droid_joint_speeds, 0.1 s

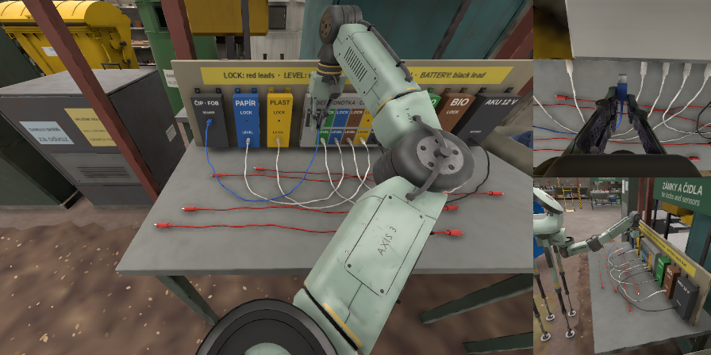R joints 51 111 -71 63 101 -113 17, 790 -165 151, 6 0 -100, 3 -100 0, 14. Torso joints 523. Base. Head 0 42. Camera 240 0 409, 74 0 -67, 0 -100 0

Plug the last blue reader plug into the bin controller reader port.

[-0.05, -0.01, 0.00, -0.08, -0.06, 0.05, -0.12, 1.00, 0.000, 0.000, 0.000, 0.00, 0.00, 0.00]
